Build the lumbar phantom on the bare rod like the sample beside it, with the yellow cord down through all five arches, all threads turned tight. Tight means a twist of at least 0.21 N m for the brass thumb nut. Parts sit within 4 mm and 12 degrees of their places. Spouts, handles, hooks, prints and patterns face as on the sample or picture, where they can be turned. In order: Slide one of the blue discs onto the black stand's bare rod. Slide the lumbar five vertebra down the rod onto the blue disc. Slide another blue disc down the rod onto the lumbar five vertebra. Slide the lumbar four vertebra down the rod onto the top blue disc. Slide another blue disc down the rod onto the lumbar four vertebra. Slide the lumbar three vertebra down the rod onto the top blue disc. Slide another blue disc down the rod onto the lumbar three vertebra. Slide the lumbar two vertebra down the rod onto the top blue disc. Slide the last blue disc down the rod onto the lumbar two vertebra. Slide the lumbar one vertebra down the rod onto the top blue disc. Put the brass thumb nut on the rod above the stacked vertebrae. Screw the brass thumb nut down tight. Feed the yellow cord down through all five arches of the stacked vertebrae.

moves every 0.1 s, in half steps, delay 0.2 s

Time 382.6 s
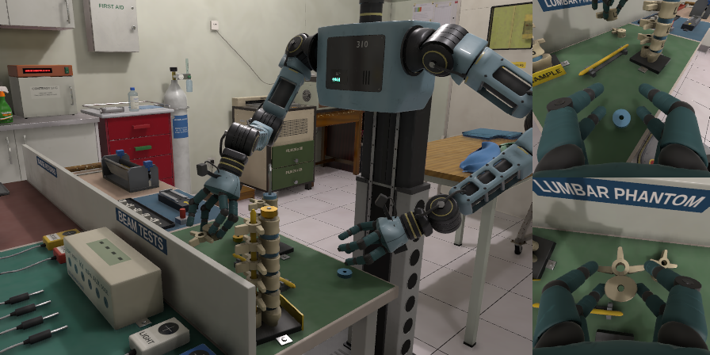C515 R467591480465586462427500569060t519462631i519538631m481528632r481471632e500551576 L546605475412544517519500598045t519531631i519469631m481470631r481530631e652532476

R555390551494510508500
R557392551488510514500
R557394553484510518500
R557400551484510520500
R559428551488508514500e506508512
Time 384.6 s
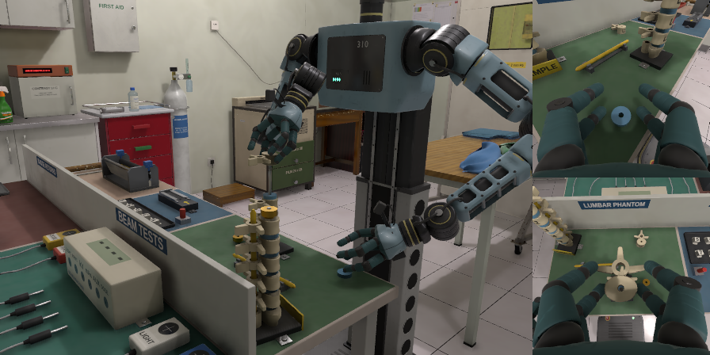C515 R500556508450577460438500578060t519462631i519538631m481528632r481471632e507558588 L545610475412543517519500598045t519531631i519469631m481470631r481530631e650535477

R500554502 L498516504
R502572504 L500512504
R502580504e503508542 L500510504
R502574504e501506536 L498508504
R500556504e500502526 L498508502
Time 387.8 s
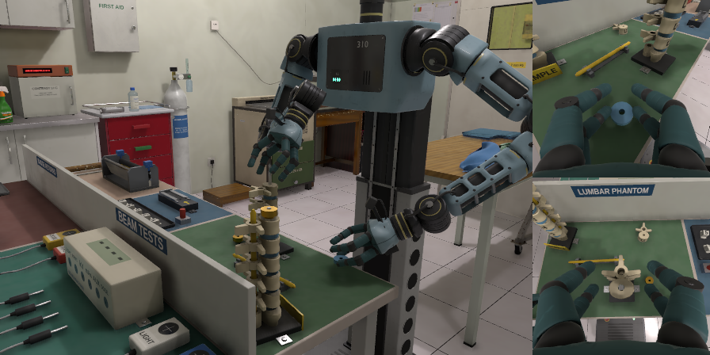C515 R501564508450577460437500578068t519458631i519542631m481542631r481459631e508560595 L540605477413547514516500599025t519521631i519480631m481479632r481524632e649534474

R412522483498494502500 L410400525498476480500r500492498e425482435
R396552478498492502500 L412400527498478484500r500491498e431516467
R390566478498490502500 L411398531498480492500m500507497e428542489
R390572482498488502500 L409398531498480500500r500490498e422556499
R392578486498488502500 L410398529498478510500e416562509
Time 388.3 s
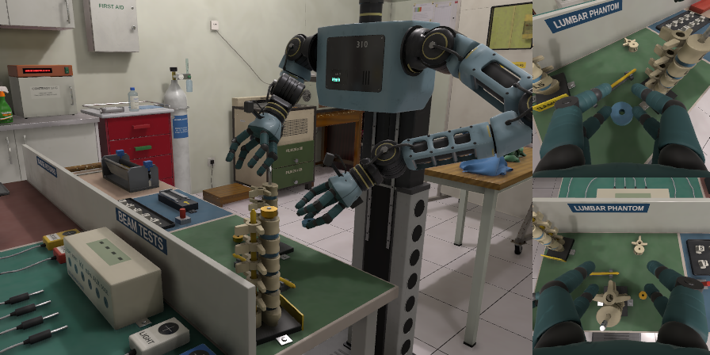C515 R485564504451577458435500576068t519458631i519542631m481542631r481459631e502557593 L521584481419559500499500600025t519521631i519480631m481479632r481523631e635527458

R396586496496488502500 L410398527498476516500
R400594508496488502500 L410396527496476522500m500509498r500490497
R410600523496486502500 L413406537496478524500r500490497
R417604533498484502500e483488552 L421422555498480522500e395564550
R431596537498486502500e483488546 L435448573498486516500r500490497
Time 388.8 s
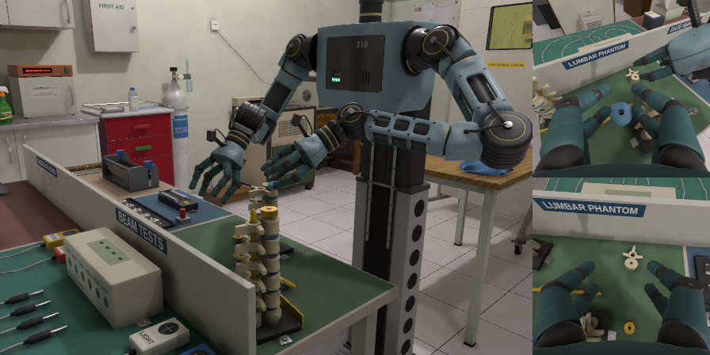C515 R463581502454576453428500570068t519458631i519542631m481542631r481459631e496555601 L501563486416552486483501599025t519521631i519480631m481478631r481522631e618540460

R445580533498488502500 L451474585m500510497r500489497
R466556525 L469494582
R484530514 L481502566m500511497
L491502544r500489497
R502502502
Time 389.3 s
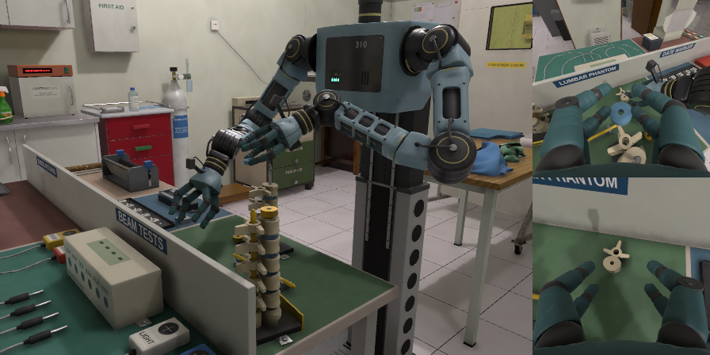C515 R450598508458575448423500563068t519458631i519542631m481542631r481459631e493553610 L489554502413544478476500597025t519521631i519480631m481478631r481522631e598551471

Lm500512497r500488497
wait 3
Lm500513496
R504498498 L504500500r500487496
L504500498
hold
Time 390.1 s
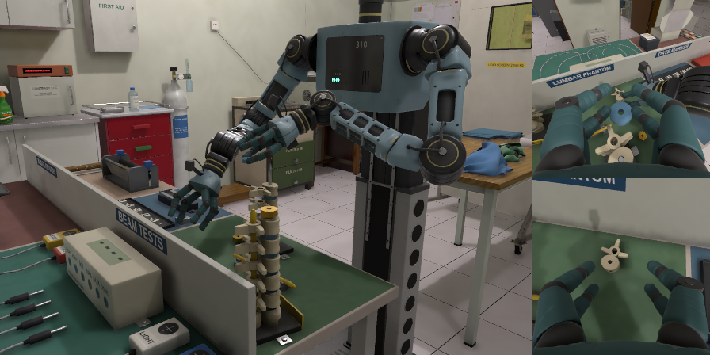C515 R450599508458575448423500563068t519458631i519542631m481542631r481459631e494553610 L488555505413544478476500597025t519521631i519480631m481478631r481522631e595554475

Lm500514496
hold
Lr500486495
Lm500514496
L512500504
L532502509
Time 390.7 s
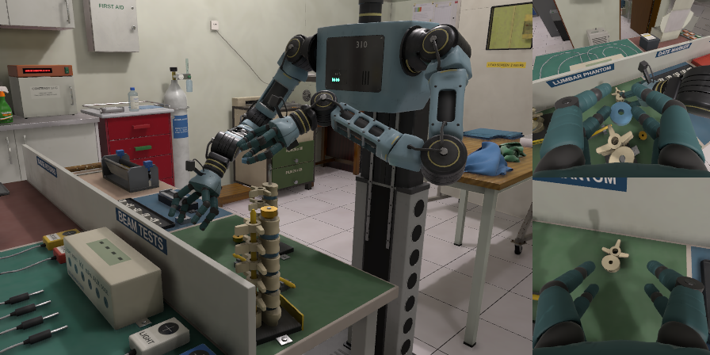C515 R450599508458575448423500563068t519458631i519542631m481542631r481459631e494553610 L488555505413544478476500597025t519521631i519480631m481478631r481522631e596554475

L552502515m500515495r500486495e534500495
L564502519e544500495
L560504517e542500495
L548508515m500516495r500485495e536500499
L530512508
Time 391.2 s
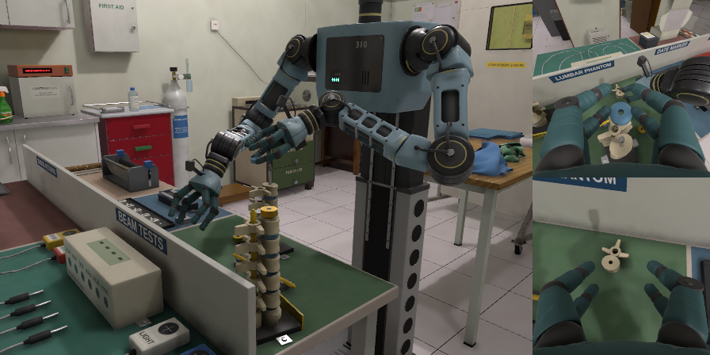C515 R450599508458575448423500563068t519458631i519542631m481542631r481459631e494553610 L495555507413544478476500597025t519521631i519480631m481478631r481522631e601554474

L516514504
L506524502
L502534502m500517495
L502548502r500484495
L502558500e518502504
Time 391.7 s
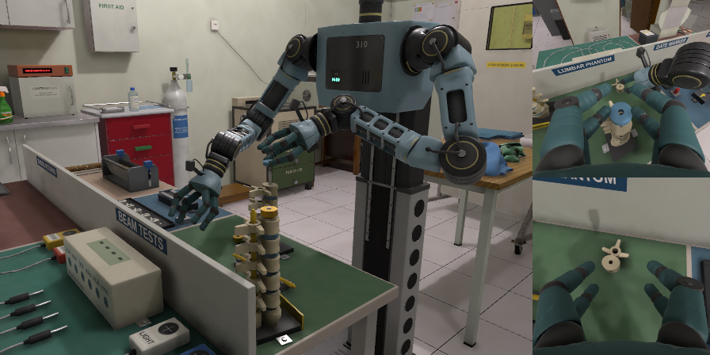C515 R450599508458575448423500563068t519458631i519542631m481542631r481459631e494553610 L501558509413544478476500597025t519521631i519480631m481478631r481522631e606554474

L502556500m500517494e516500502
L502544500e510500502
L502526500e506500502
L502512502m500517494r500483495e502500500
hold
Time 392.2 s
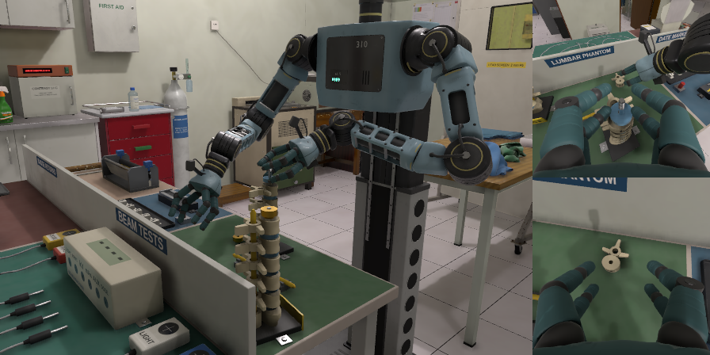C515 R450599508458575448423500563068t519458631i519542631m481542631r481459631e494553610 L501569509413544478476500597025t519521631i519480631m481478631r481522631e610554475

hold
L502500500m500518494
Lr500482494
Lt500506500i500493500m500511495r500488495
Lt500510500i500490500m500507496r500493496
Lm500505496r500494496
Lm500504497r500496497
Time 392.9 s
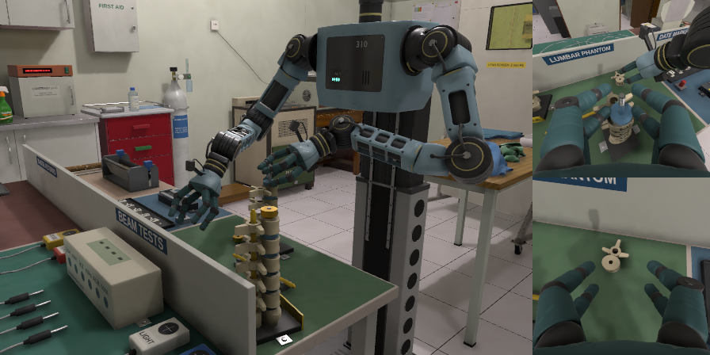C515 R450599508458575448423500563068t519458631i519542631m481542631r481459631e494553610 L501570509413544479476500597028t519522631i519478631m481479631r481522631e610554475

Lt500501500m500503498r500497498
Lm500501499r500498499
Lm500500499r500499500
Lm500499500r500501500
Lm500498501r500502501
Lm500497501r500503500
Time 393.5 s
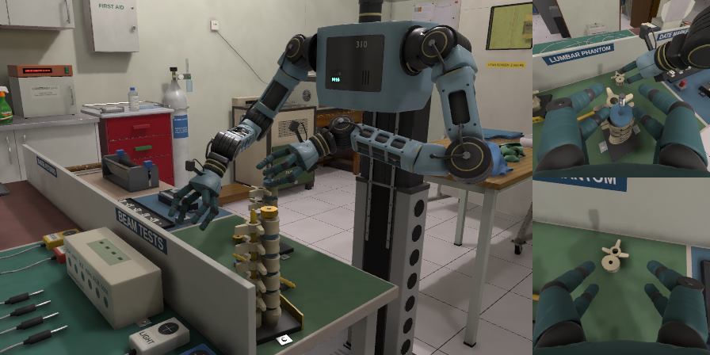C515 R450599508458575448423500563068t519458631i519542631m481542631r481459631e494553610 L501570509413544479476500597045t519530631i519470631m481477629r481523629e610554475

Lm500495502r500504501
Lm500495501r500505501
Lm500496501
R502500498t500505500i500496500m500495500r500504500 L502486502
R500500496500502500500 L502460502
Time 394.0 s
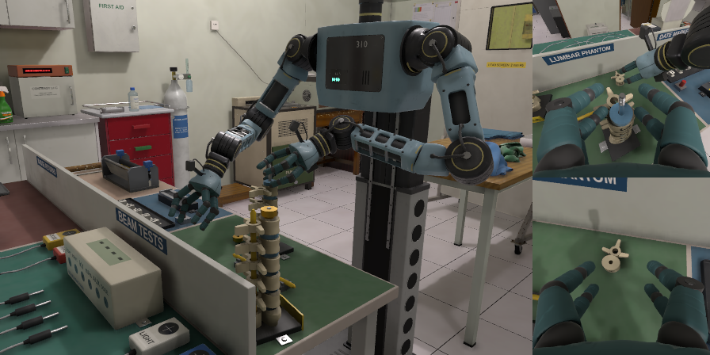C515 R450599508458575448423500563068t519458631i519542631m481542631r481459631e494553610 L501570509413544479476500597045t519530631i519470631m481472631r481528630e610554475

R500502492500506500500i500495500r500504500 L500430498
R500502488500508500500t500508500i500487499m500487499r500513499 L498406492498502498500e466492483
R498504486500510500500t500501500i500499500m500499500r500501500 L491414468492506492500e461476463
R498504484500512500500t500499500i500501500 L479440430482514482500e465454437
R498504484500512500500 L478478400474522472500e483434420
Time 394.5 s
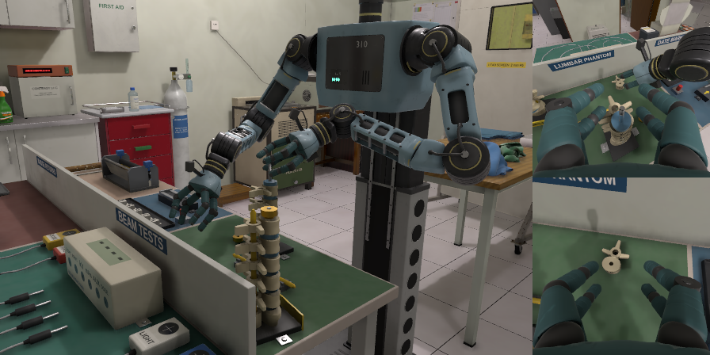C515 R450599507457575449424500565055t519464631i519536631m481536631r481464631e494554608 L501561508413544479476500597045t519530631i519470631m481470631r481530631e608554475

R498504484500512502500 L486508388469528463500
R500504484500512502500 L504534394467530459500
R500504484500512502500 L523558410465530459500
R500502484498512500500 L539576425465530459500
R498502484498512500500 L549586433465530459500
